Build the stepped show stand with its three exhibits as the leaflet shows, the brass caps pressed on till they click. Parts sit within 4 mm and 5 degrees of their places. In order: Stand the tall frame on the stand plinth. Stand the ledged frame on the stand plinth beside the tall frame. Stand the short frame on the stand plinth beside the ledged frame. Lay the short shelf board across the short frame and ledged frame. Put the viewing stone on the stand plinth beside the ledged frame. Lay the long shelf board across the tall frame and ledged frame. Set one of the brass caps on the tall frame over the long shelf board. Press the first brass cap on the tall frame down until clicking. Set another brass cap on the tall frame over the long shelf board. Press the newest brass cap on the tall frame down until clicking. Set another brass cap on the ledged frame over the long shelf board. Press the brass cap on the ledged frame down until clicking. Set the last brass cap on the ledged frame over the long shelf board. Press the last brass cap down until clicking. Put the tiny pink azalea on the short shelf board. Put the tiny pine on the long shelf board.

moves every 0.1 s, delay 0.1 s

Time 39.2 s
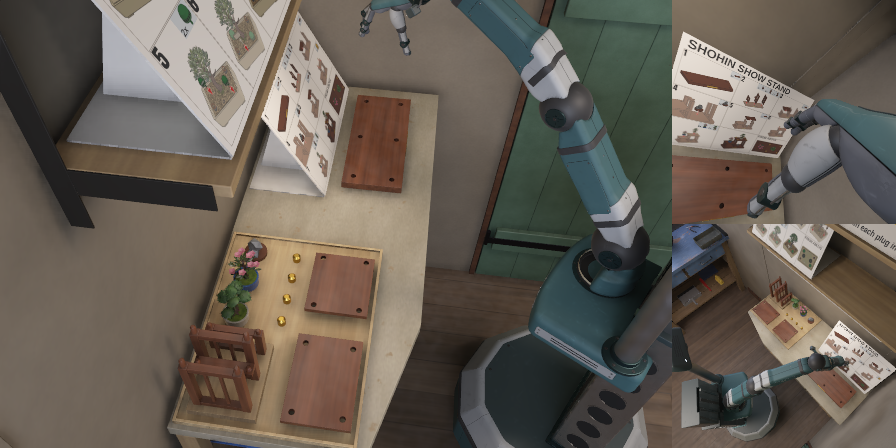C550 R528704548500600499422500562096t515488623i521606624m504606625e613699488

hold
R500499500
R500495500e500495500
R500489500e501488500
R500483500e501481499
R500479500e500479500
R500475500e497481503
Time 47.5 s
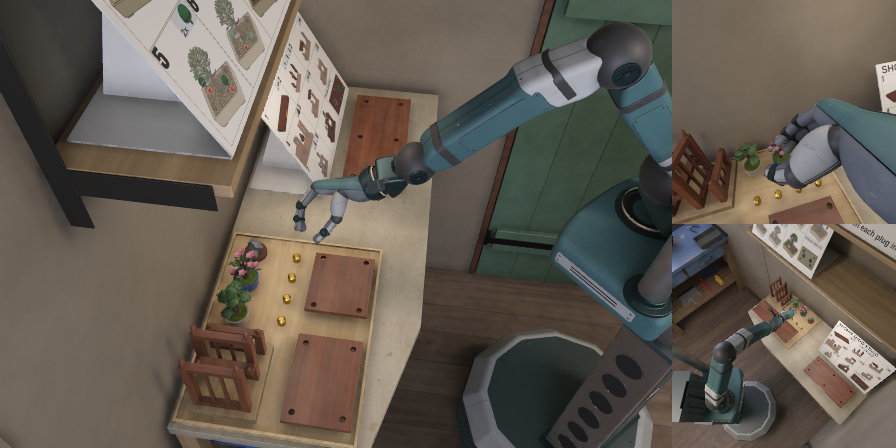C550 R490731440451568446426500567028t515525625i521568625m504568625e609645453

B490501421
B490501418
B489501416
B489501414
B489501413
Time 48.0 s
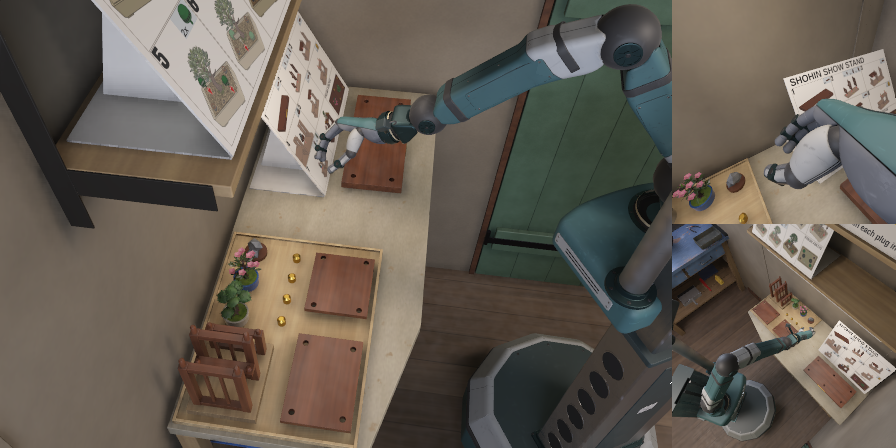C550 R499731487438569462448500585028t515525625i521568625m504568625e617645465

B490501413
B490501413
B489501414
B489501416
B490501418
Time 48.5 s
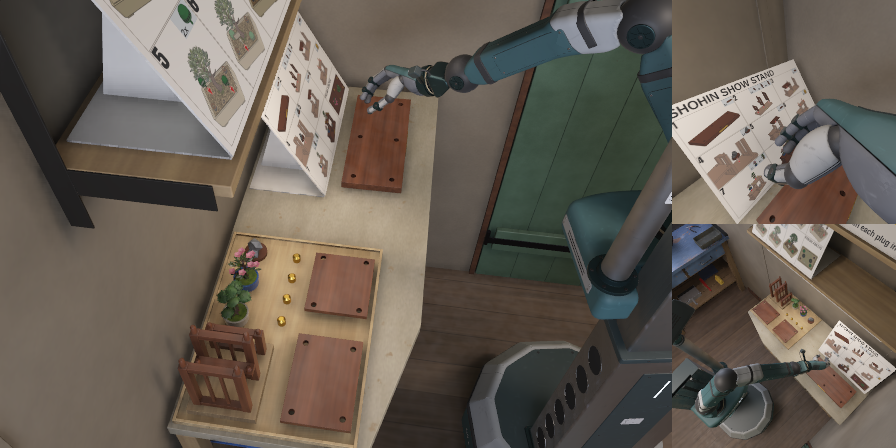C550 R523731533429568483477500597028t515525625i521568625m504568625e629645475

B491501422
B491501426
B491501431
B492501436
R500500500 B493501441
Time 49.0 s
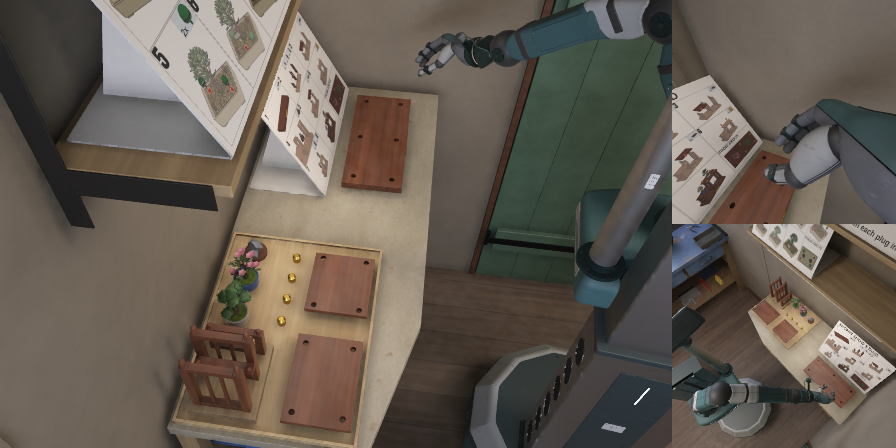C550 R556731565427568504505500600028t515525625i521568625m504568625e642645481

B494501447
B494501453
R500500499 B495501460
B496501468
R500500500 B497500476
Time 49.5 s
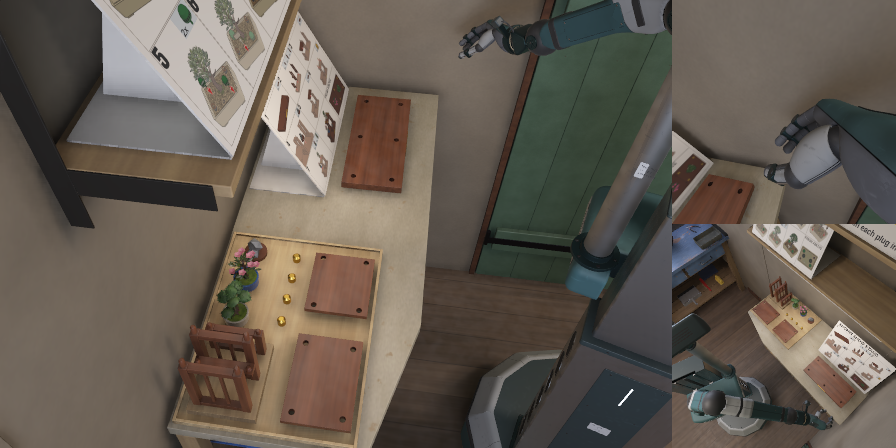C550 R582731581429568517524500597028t515525625i521568625m504568625e651645482

B498500483
R499500499 B499500490
B499500497
B496500500
B491500501
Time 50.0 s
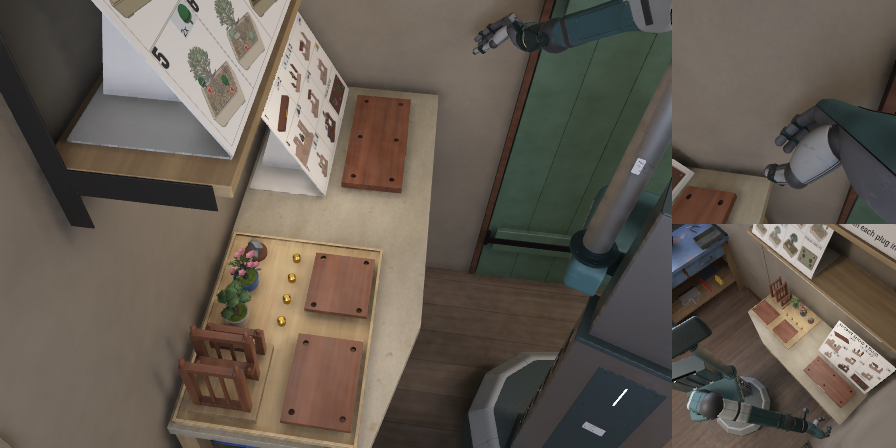C550 R590731584430568521529500596028t515525625i521568625m504568625e654645482

B485500502
B480500503
B475500504
B470500504
B465500505
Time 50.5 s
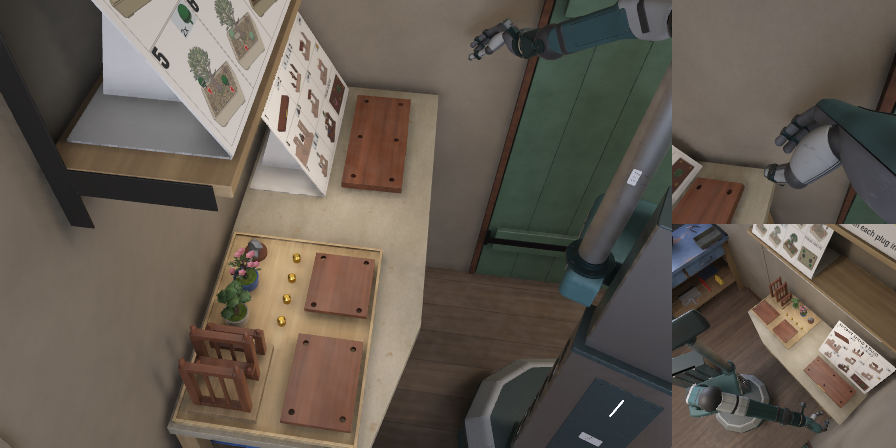C550 R585731575430568521528500596028t515525625i521568625m504568625e648645472

B461500505
B457500505
B452500505
B448500505
B444500505
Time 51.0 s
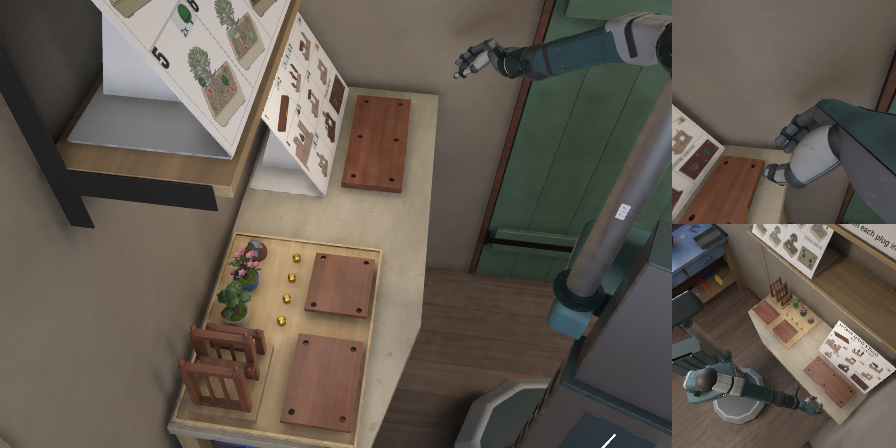C550 R574731558430568520527500596028t515525625i521568625m504568625e639645456

B441500506
B438500506
B435499506
B432499506
B429499505
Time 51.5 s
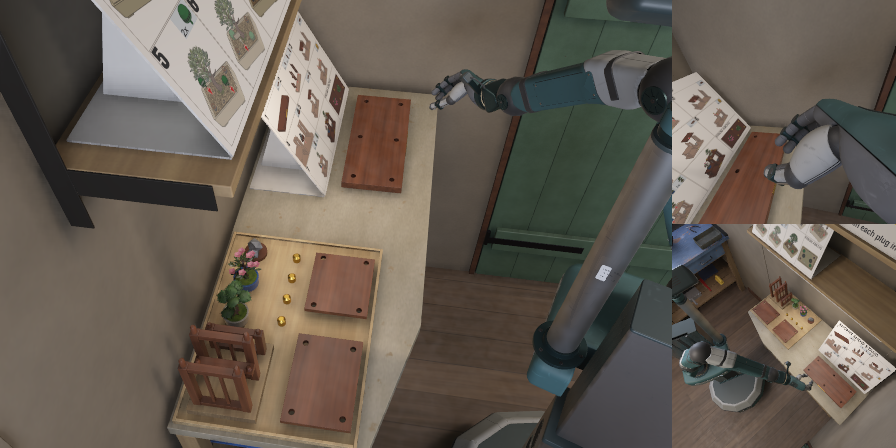C550 R556731529429568519526500597028t515525625i521568625m504568625e623645428

B427500505
B425499505
B425499506
B424499505
B422500504
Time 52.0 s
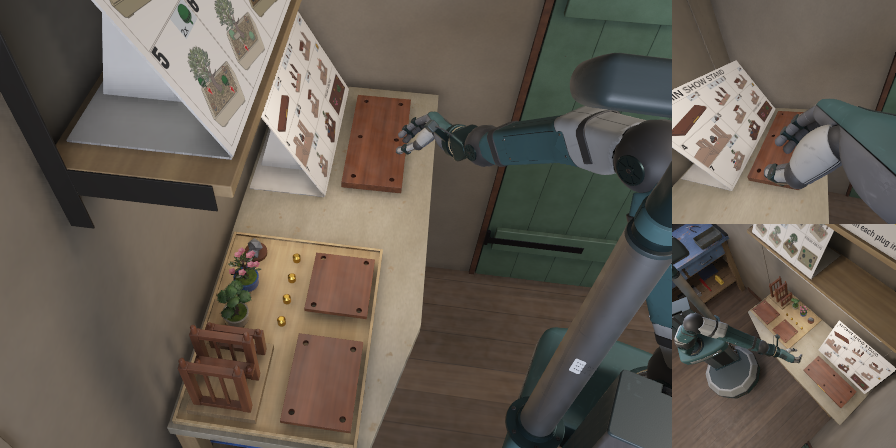C550 R535731492429568517523500597028t515525625i521568625m504568625e604645394

B421500505
B422499506
B422499506
B423500504
B423500504
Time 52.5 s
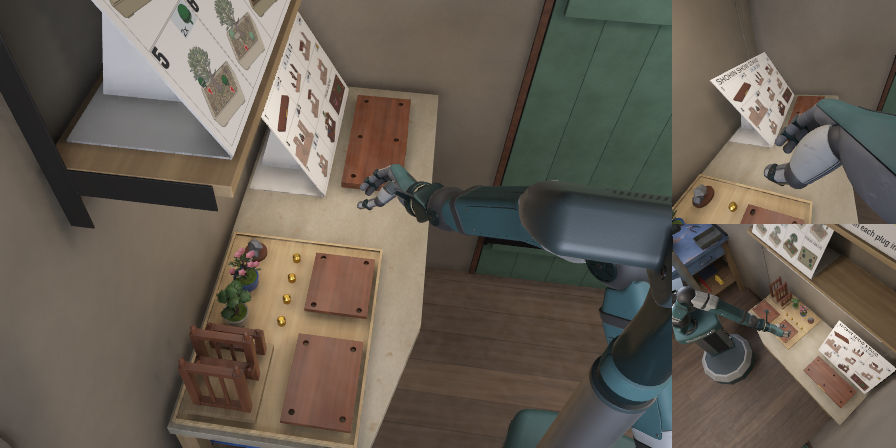C550 R515731454429568516521500598028t515525625i521568625m504568625e585645357

B425499506
B426499506
B428500504
B430500504
B433500505
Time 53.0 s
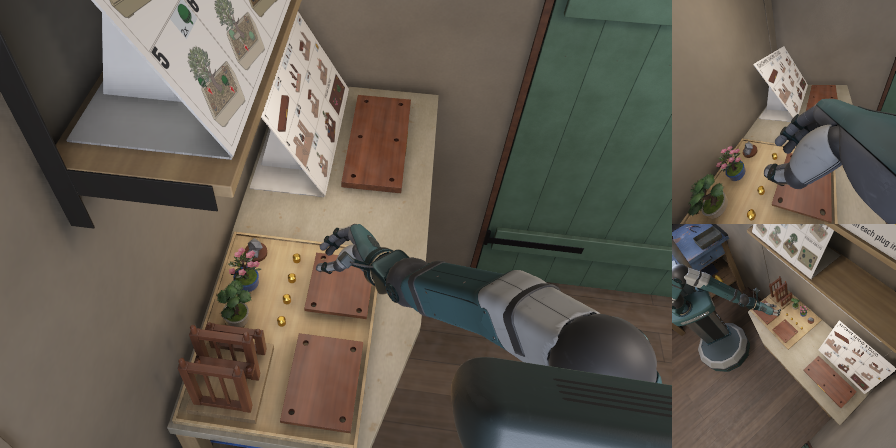C550 R494731413429568514520500598028t515525625i521568625m504568625e565645314

B436500505
B440500505
B443500505
B446500504
B450500504
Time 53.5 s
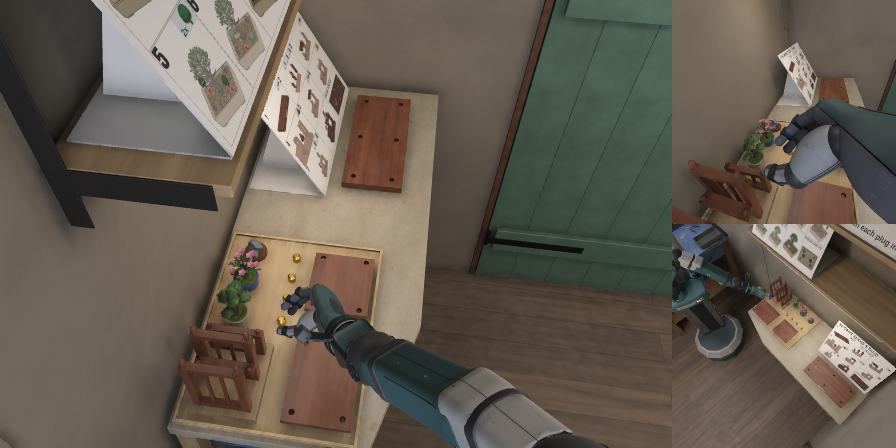C550 R480731385428568513518500598028t515525625i521568625m504568625e554645291

B454500504
B459500503
B463500503
B468500503
B473500502
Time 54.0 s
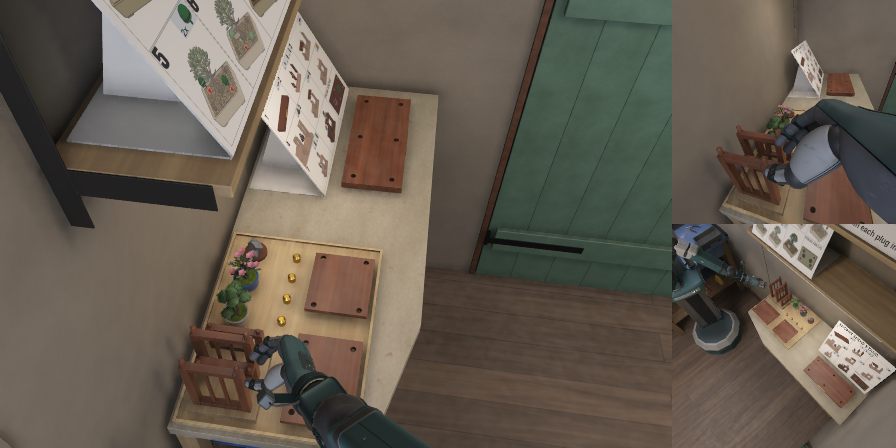C550 R469731363428568513517500599028t515525625i521568625m504568625e544645269

B478500501
B482500501
B487500501
B493500500
R500500501
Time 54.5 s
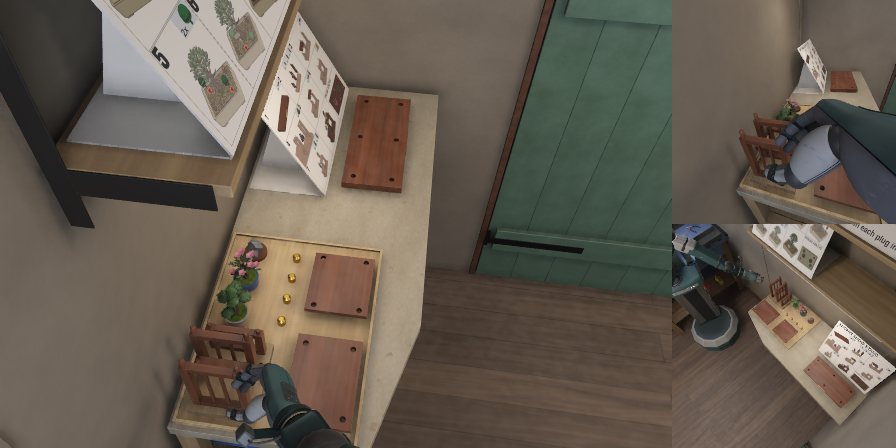C550 R464731352428568512517500599028t515525625i521568625m504568625e540645258

hold
hold
hold
R496498507
R491497517
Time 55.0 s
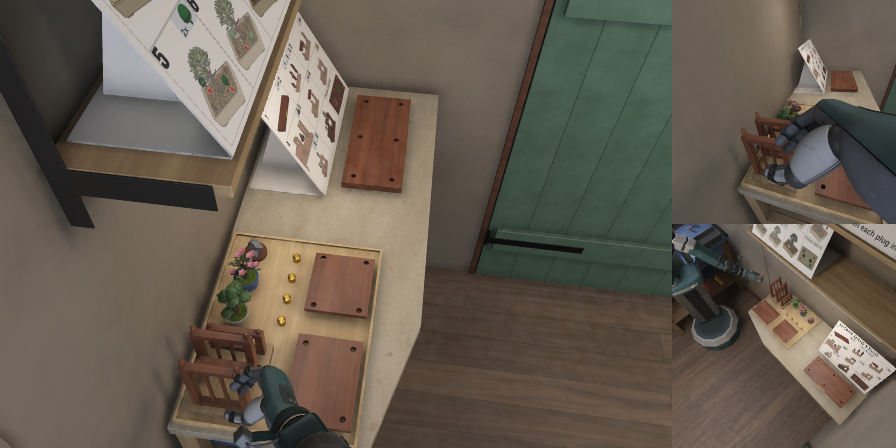C550 R464731351428568512517500599028t515525625i521568625m504568625e540645258

R486501527
R483506533500501500500
R484514533
R487519529
R490519521
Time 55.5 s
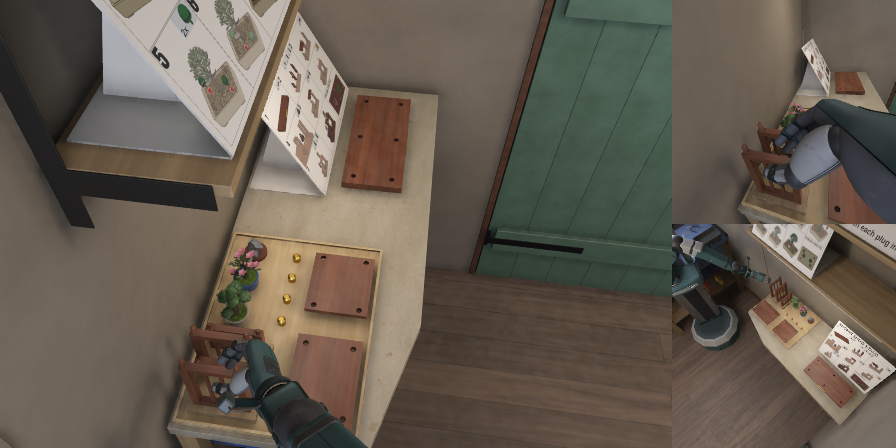C550 R456733365428569512517500598028t515525625i521568625m504568625e534654267

R493514514
R497508507
hold
hold
hold
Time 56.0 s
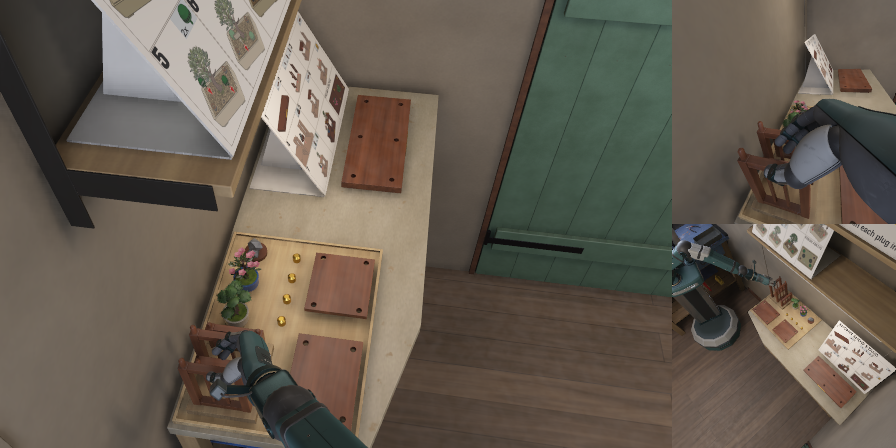C550 R453739371428569513518500598028t515525625i521568625m504568625e531662272

hold
hold
R497506500
R493513501
R491517501500499500500
R492516501
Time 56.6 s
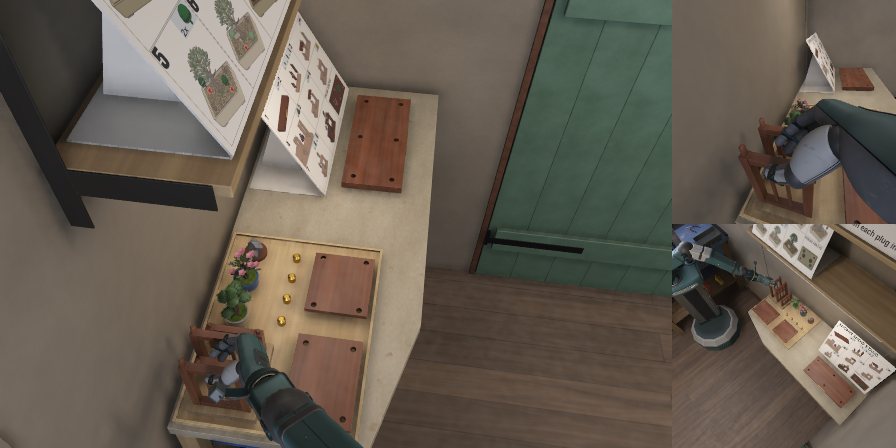C550 R451744371428568512517500599028t515525625i521568625m504568625e529665274

R495509501
hold
R500500500
hold
Rt500506500i500495500m500495500
hold
Rt500506500i500495500m500495500
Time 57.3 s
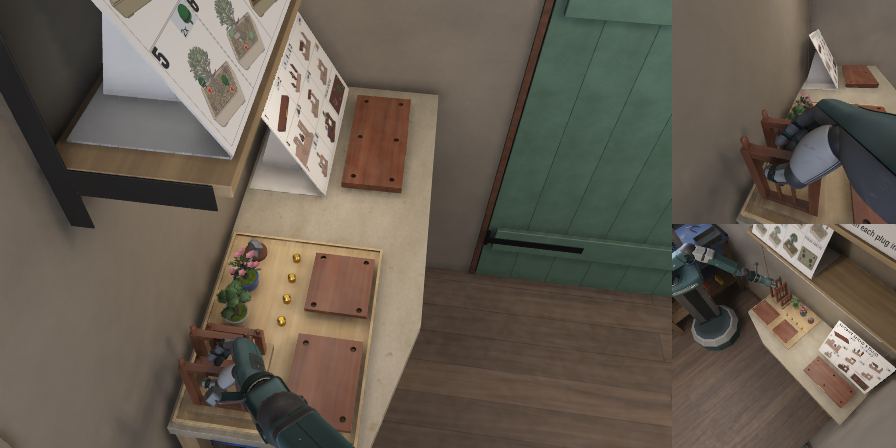C550 R449746372428568512516500599026t515526625i521567625m504567625e528667275

Rt500505500i500495500m500495500
Rt500505500i500495500m500495500
Rt500505500i500495500m500495500
Rt500501500i500495500m500499500
Rt500504498i500498499m500499499
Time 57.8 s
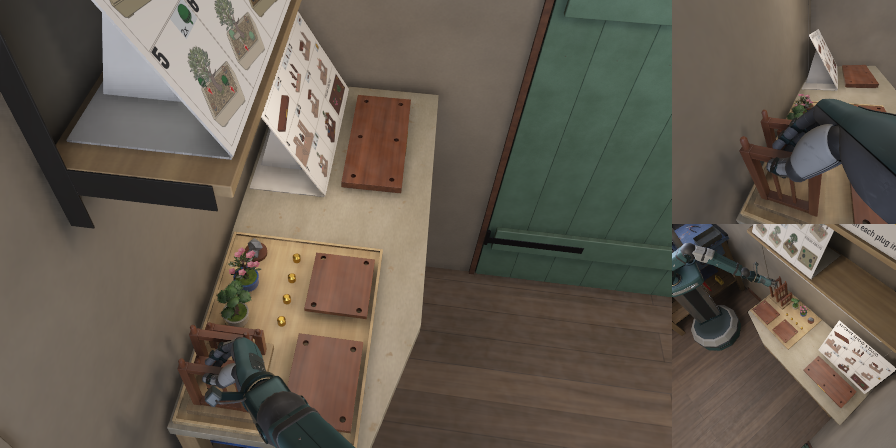C550 R449746372428568512516500599011t515533625i521560626m504560626e528667275

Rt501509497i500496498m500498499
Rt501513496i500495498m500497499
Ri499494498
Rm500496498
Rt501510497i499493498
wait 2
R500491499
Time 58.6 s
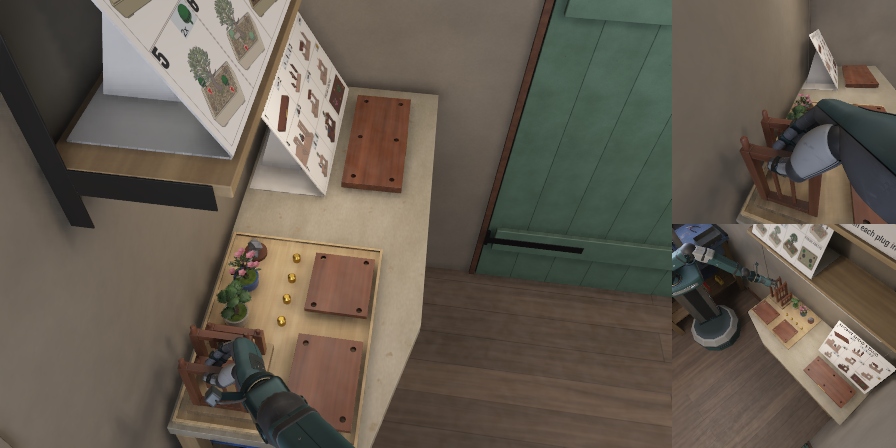C550 R449746372428568512516500599009t515535624i521559625m504560625e528667275

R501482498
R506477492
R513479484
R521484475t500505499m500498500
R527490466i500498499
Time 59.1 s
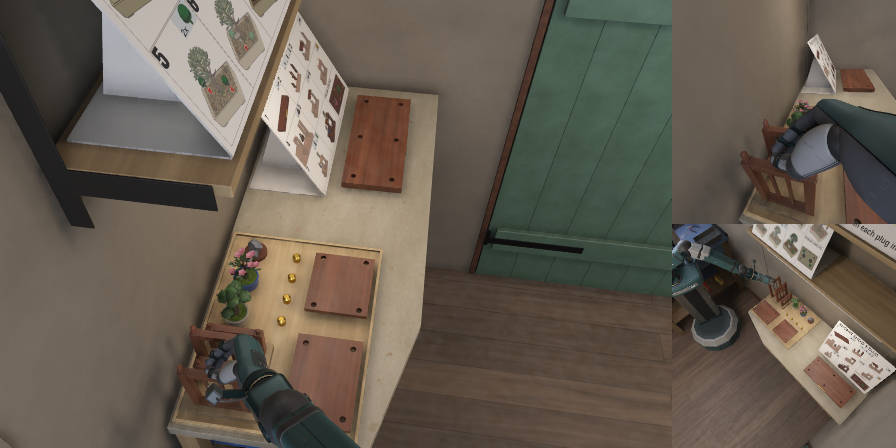C550 R452738368428568512517500599000t516542622i520554624m504556624e531660271

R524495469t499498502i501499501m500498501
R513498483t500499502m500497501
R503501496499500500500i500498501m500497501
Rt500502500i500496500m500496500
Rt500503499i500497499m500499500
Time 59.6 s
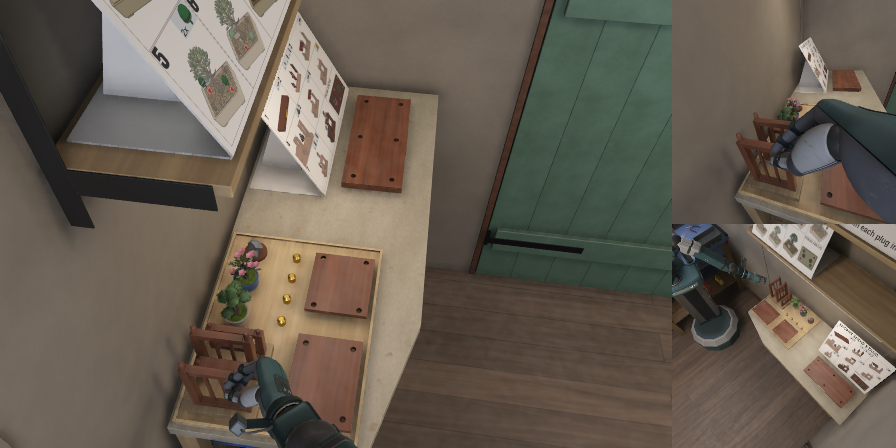C550 R461736358428568513517500598000t515542624i521554625m504553625e536650263

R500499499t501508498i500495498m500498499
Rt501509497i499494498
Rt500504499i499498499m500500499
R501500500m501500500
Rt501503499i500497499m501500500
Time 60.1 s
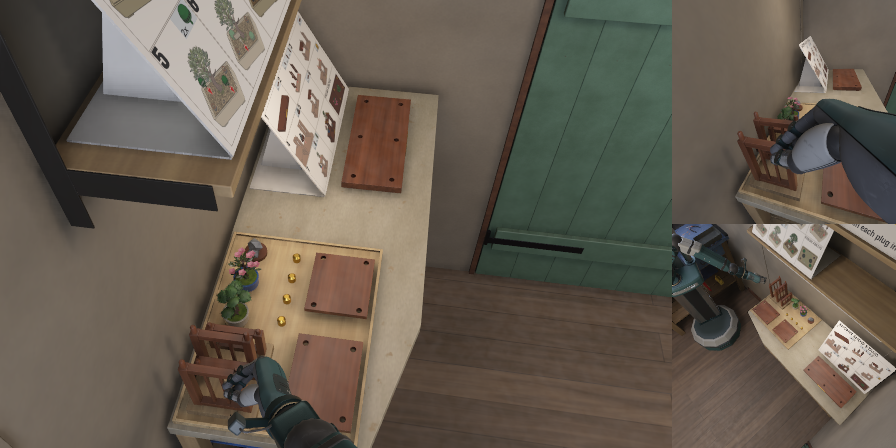C550 R461736358428568512517500598000t515544624i521553626m504552625e536650263

R500499502t501503499i500497499m500500501
R495495509t501497500i500502500m499504500
R491493517500500500500t500488500i500510500m499511500
R487499525t500483500i500515500m500515500
R486507528
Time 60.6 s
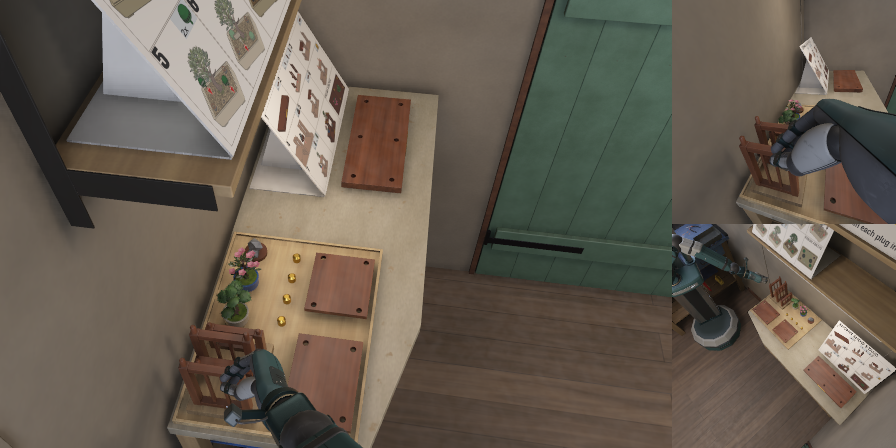C550 R459734361428568512517500598001t515540624i521556625m504556625e535652265

R488513523
R493514516501501501500i500502500
R497508507m500501500
hold
R501500500500500500500
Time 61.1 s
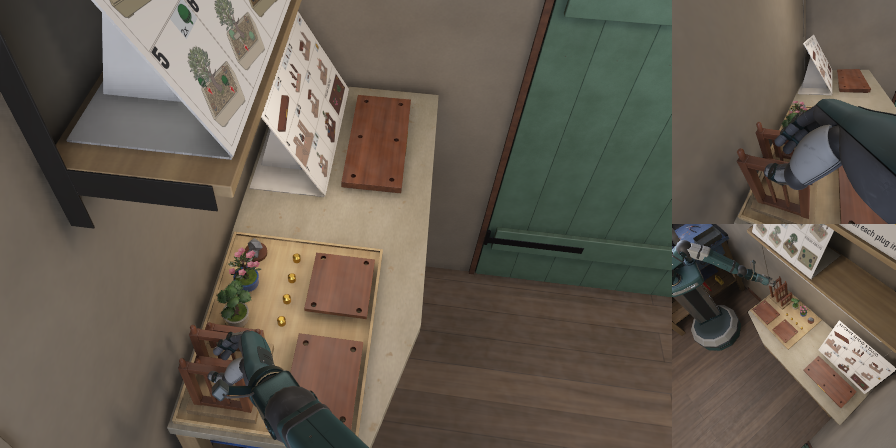C550 R453739371428568513518500598027t515526624i521568625m504568625e531661272

hold
hold
hold
R496506500
R493513501500499500500
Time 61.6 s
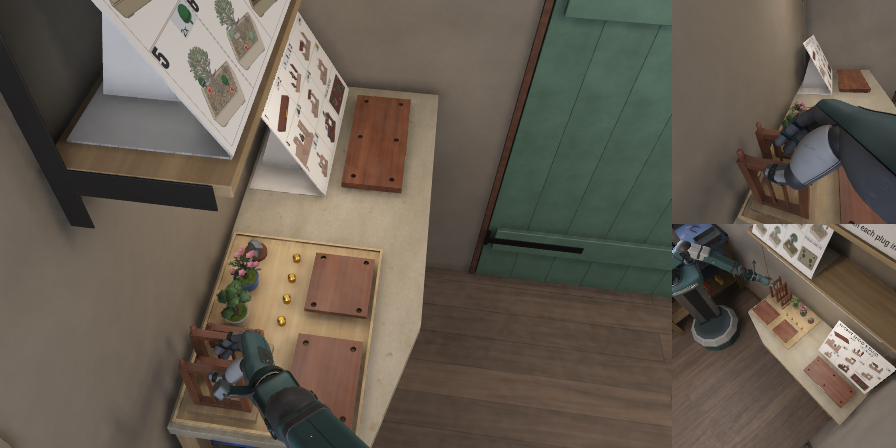C550 R454739371428568513518500598027t515526624i521568625m504568625e531661272

R491518502
R492516502500499500500
R495509501
hold
hold
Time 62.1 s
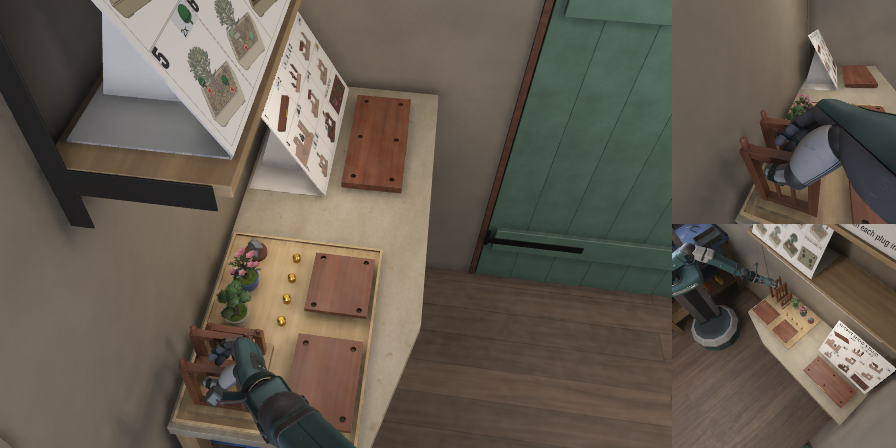C550 R450746372428568512517500599027t515526624i521568625m504568625e528667275

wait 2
Rt500504500i500495500m500495500
hold
Rt500504500i500495500m500495500
Rt500504500i500494500m500495500
Ri500495500m500495500
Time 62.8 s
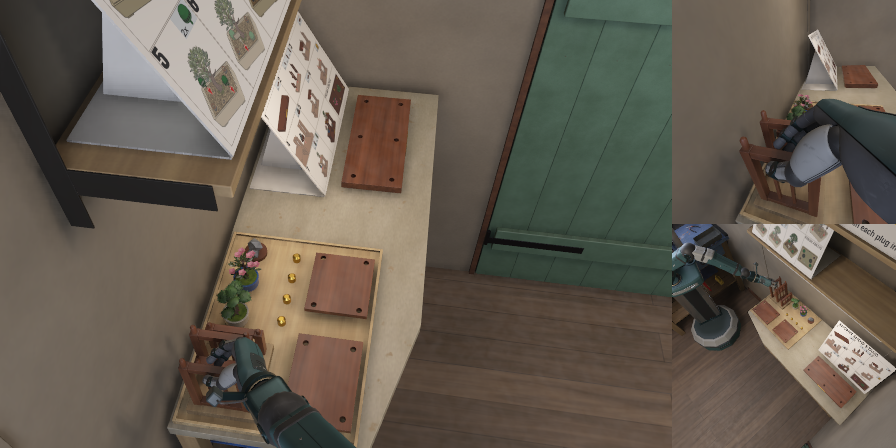C550 R450746372428568512517500599018t515530624i521563626m504563625e528667275

Rt500503500i500494500m500495500
Rt500503500i500494500m500495500
Rt500499500m500499500
Rt500504499i500498499m500499499
Rt501509498i499496498m500499499
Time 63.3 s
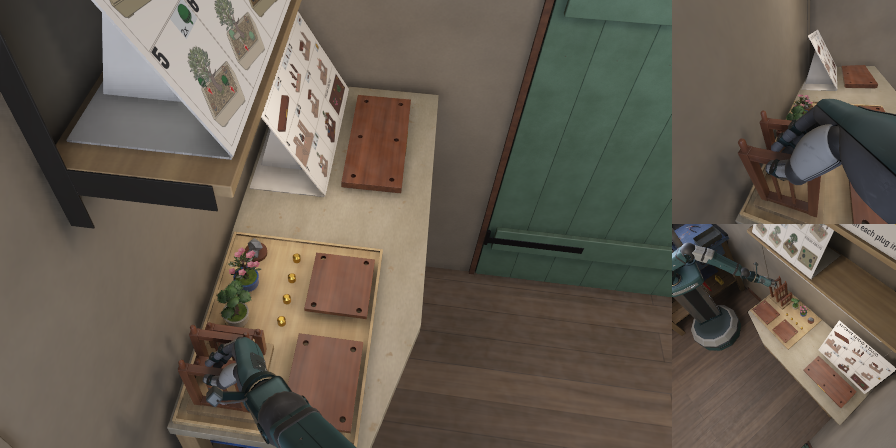C550 R450746372428568512517500599012t515530625i521556626m504558626e528666275

Rt501513496i499495497m500497498
Rt501511497
Rt501511497i500492497m500495498
hold
hold
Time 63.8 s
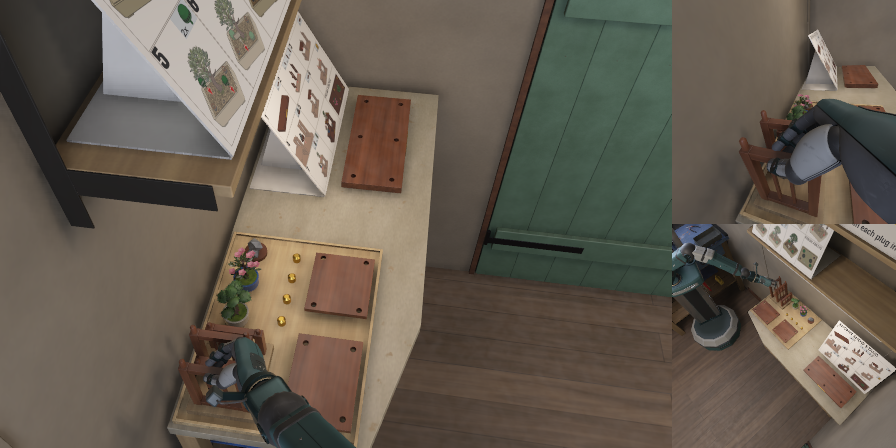C550 R450746372428568512517500599009t515533624i521557625m504558625e528667275

R501491499
R502482498
R506476492
R513478484
R521484474
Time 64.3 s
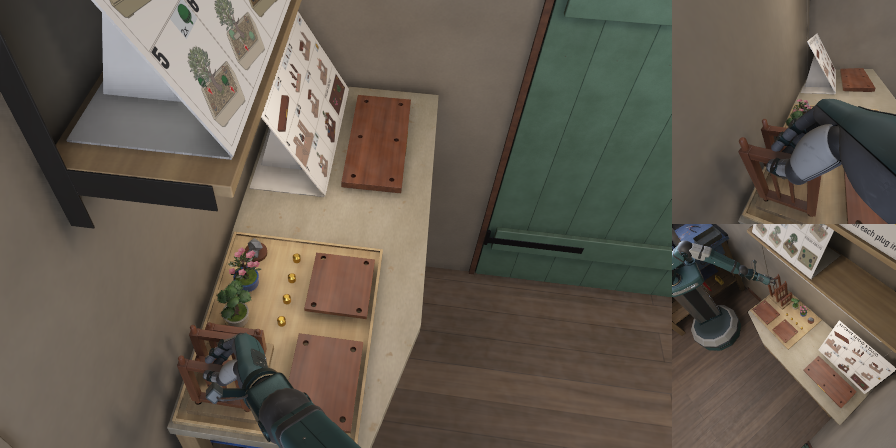C550 R452738369428568512517500599009t515533624i522557625m504558625e531660271

R527490466500501500500
R530494461
R530495461
R527495464
R524495468
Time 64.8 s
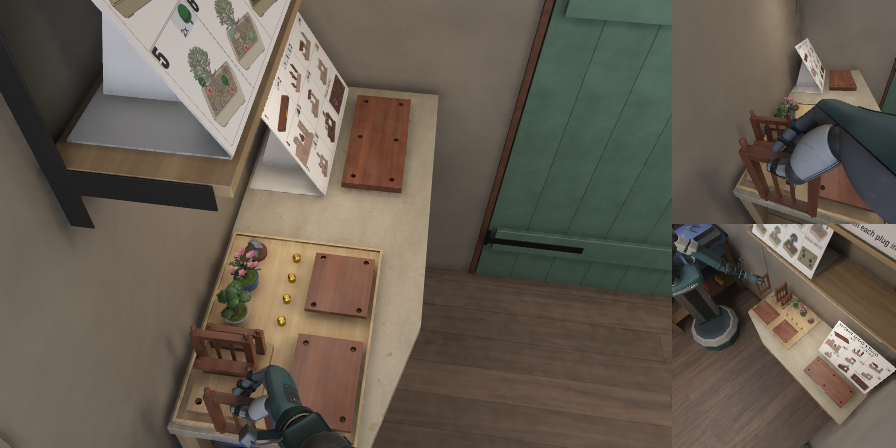C550 R466735352428568514518499598009t515533624i522557625m504558625e538647261

R518497475499500500500
R512498482
R506499491
R502499497500500500500
R500500499
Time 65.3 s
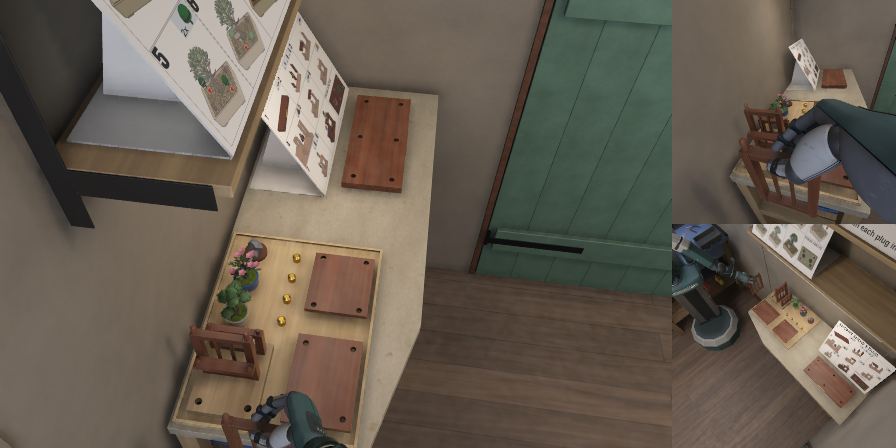C550 R474733343428568514519500598009t515533624i522557625m504558625e544640253

hold
hold
B502500500
B507500500
B513500500
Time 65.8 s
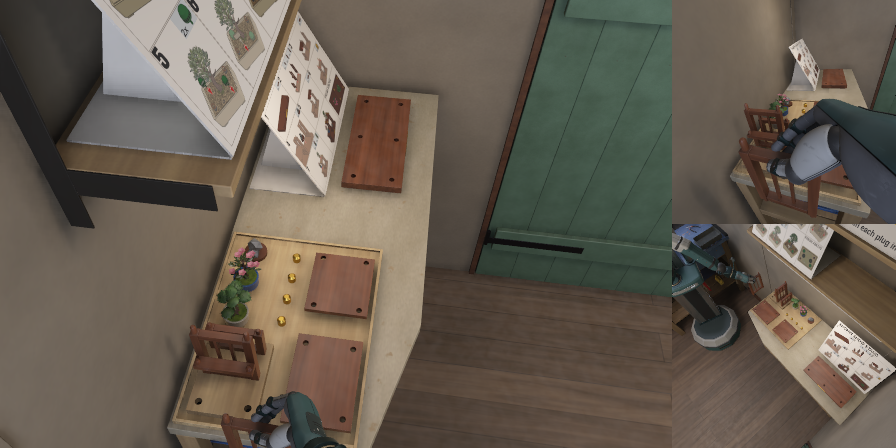C550 R474733343428568514519500598009t515533624i522557625m504558625e544640253

B518500500
B523500501
B527500501
B532500501
B537500500
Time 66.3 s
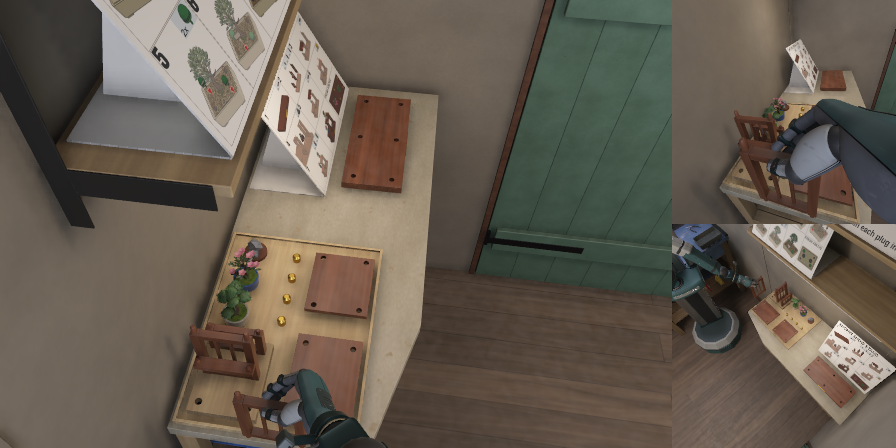C550 R478733353428568514518500598009t515533624i522557625m504558625e548640262

B542500501
B547500501
B551500501
B554500501
B557500501
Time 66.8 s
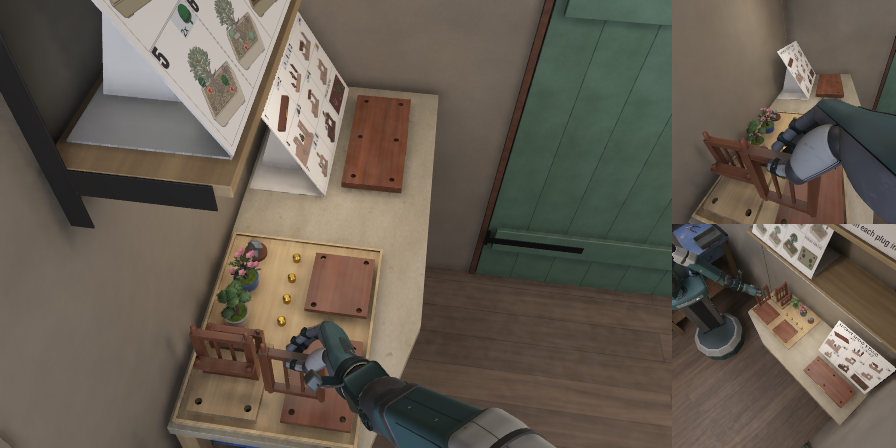C550 R486733375428568513518500598009t515533624i522557625m504558625e556640283

B561500502
B565500502
B568500502
B570500502
B572500502
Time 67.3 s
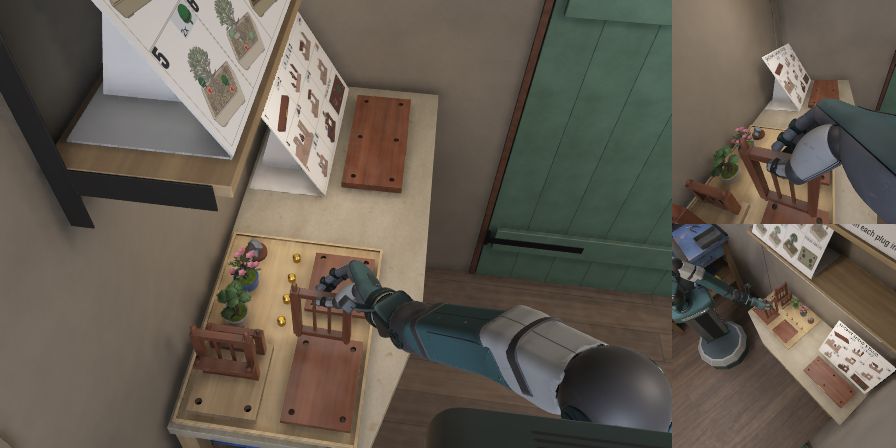C550 R498733405428568513518500598009t515533624i522557625m504558625e568640313

B574500502
B576500502
B577500502
B577500502
B578500502
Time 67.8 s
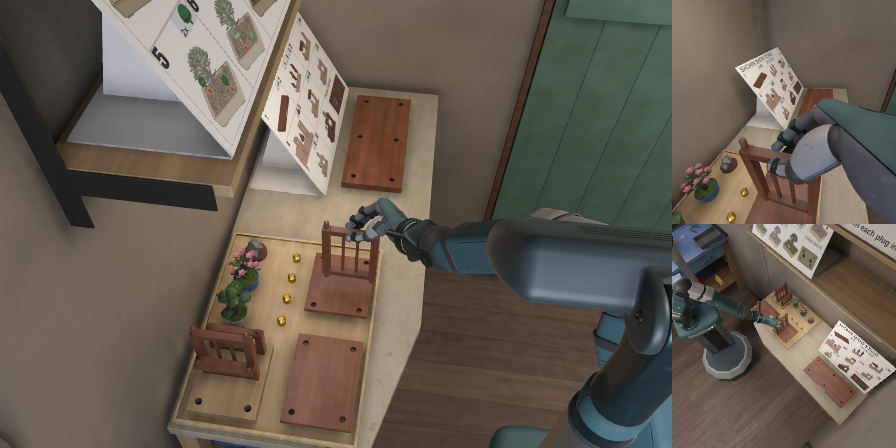C550 R511733441428568513517500599009t515533624i522557625m504558625e582640349

Ri499493498m500497499 B578500502
B579500502
B577500502
B577500502
B575500502
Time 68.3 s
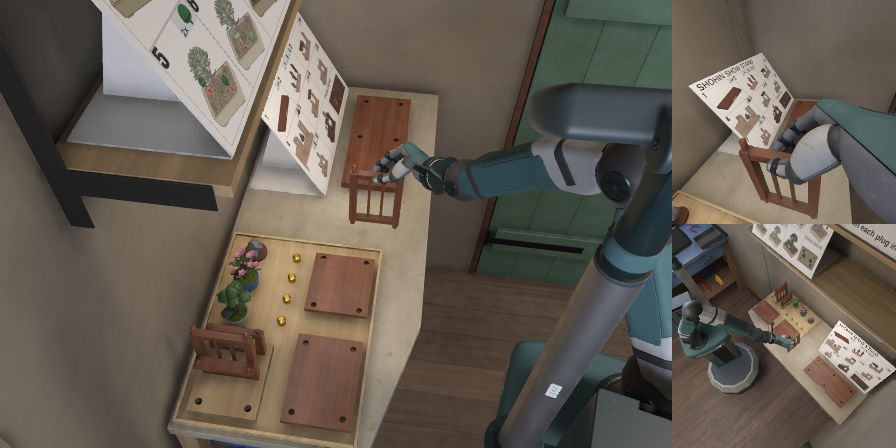C550 R526733482428568512516500599009t515533624i521557626m504558625e599640394

B573500501
B572500501
B569500502
B567500502
B563500502
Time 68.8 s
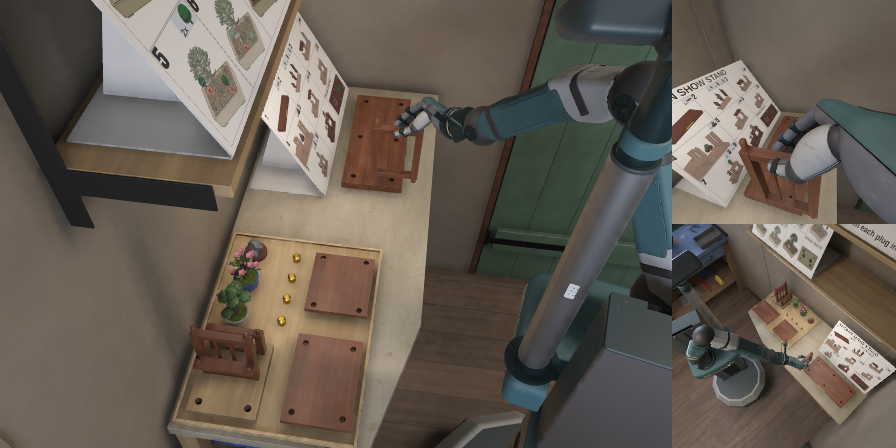C550 R538734513427568512516500599009t515533624i521557626m504558625e610640422

B560500501
B557500501
B554500501
B549500501
B545500501
